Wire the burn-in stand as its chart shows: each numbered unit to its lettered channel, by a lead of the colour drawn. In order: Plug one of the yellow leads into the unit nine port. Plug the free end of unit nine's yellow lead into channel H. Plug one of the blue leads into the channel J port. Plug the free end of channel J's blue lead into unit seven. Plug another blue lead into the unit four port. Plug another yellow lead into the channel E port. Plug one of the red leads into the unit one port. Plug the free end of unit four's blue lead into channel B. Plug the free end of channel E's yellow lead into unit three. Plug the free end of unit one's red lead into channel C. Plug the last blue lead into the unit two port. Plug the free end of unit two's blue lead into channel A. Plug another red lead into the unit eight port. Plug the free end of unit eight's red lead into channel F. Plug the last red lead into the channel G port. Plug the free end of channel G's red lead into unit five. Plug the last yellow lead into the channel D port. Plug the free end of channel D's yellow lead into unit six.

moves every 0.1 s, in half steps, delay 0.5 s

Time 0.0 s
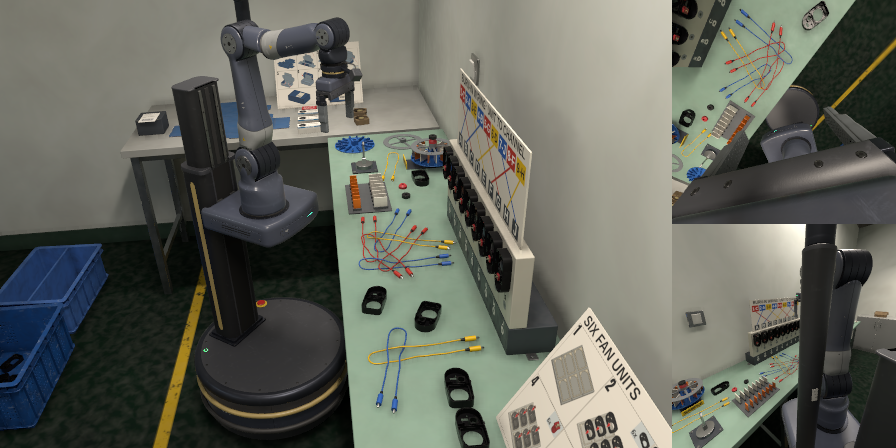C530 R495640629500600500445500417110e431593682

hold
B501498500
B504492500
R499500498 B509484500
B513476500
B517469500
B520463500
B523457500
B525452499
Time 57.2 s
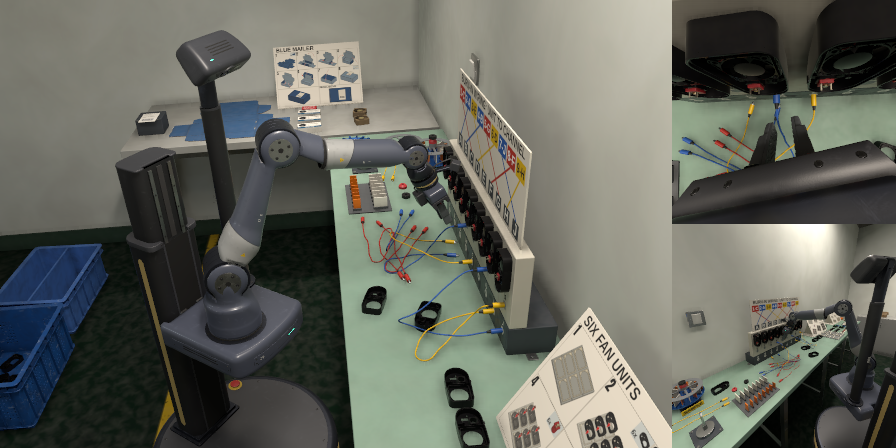C530 R564702604540591512531500405023e460631577

R483522567507468492500
R484534566511468490500
R485550559514472488500
R486560552520476486500
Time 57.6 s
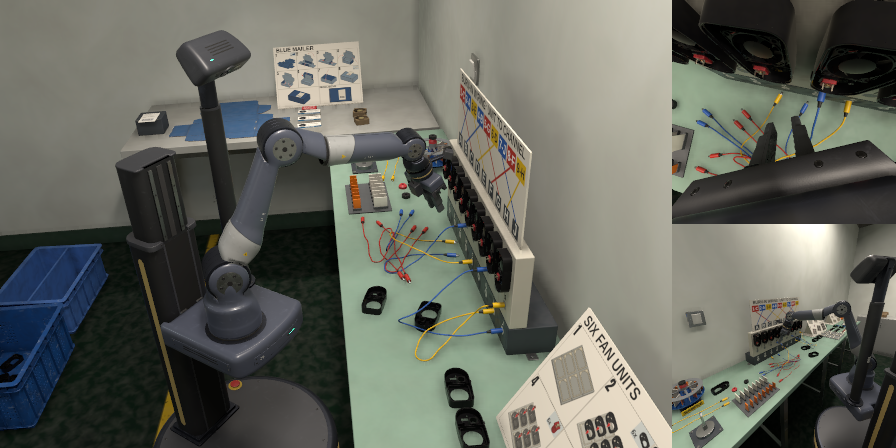C530 R560701619535591522554500416023e461632581

R490562539521482485500
R495558525520488486500
R497544515515492490500
R498526505510496493500
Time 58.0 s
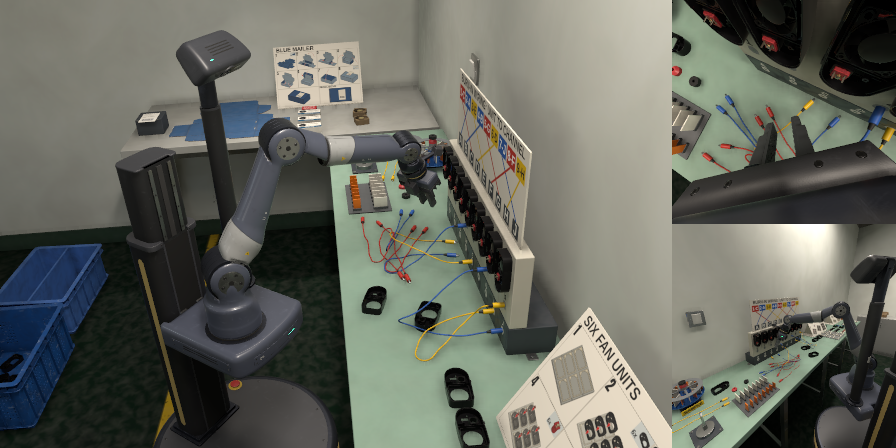C530 R557706635532588534573499432023e462633585

R498512501
R498504501502500499500
hold
hold
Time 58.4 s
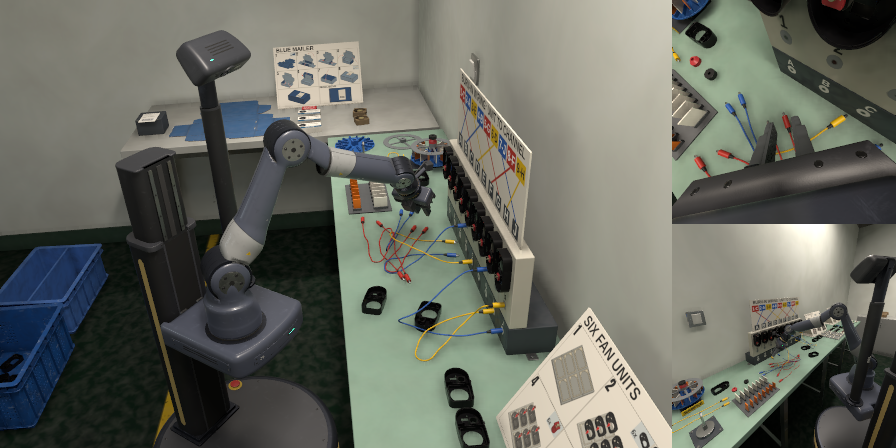C530 R555720644535579551583500444023e465635586

R502516504500498500500
R505534511500496500500
R509546513500494500500
R508550512500494500500
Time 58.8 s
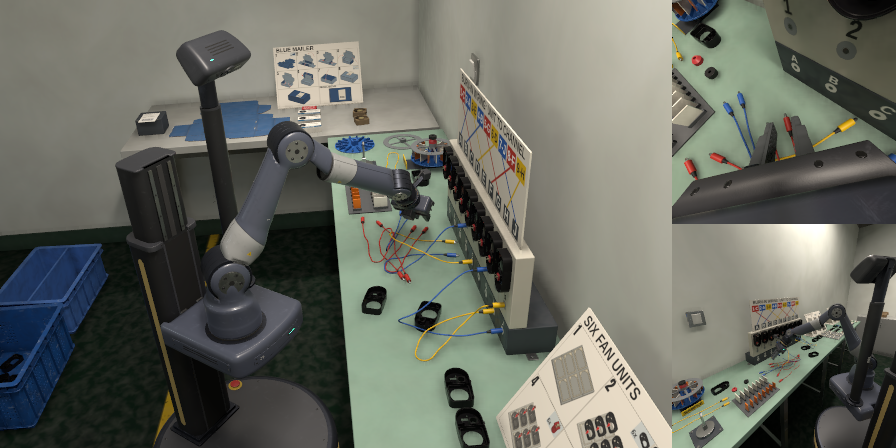C530 R555724645537575555584499445023e466636587

R503540505
R498524501
R497510499
hold
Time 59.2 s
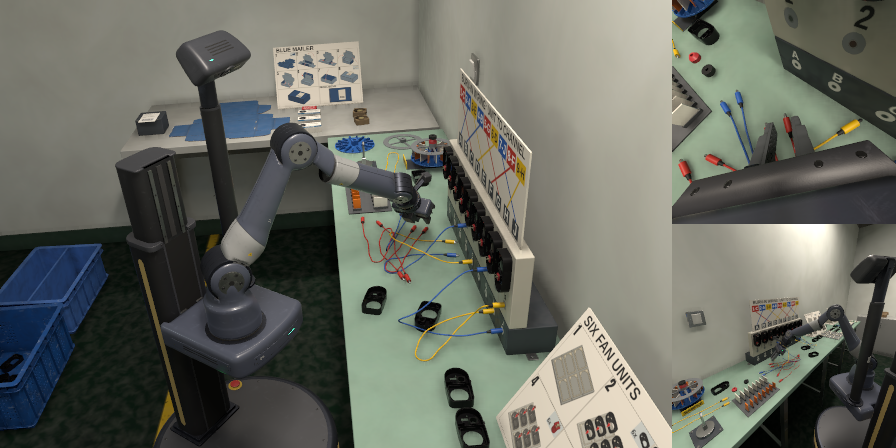C530 R556728647536575555584500446023e469638588

hold
R499502498500500500477
hold
hold
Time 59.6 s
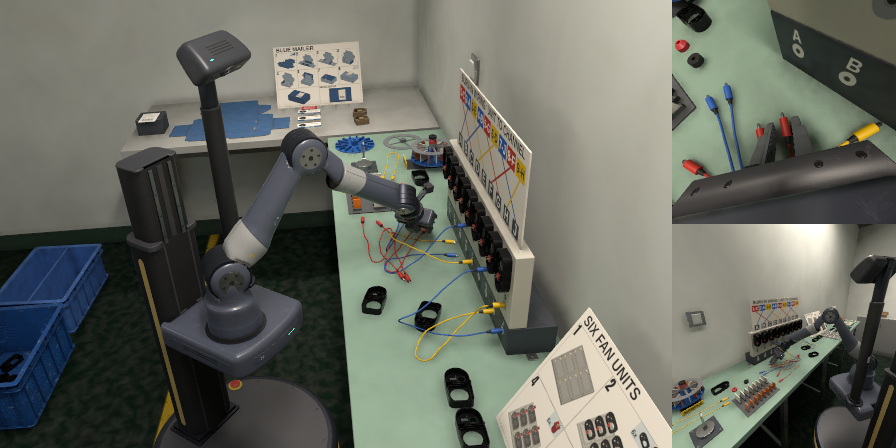C530 R557736648534575556586500449023e474643590

hold
hold
hold
R500482500
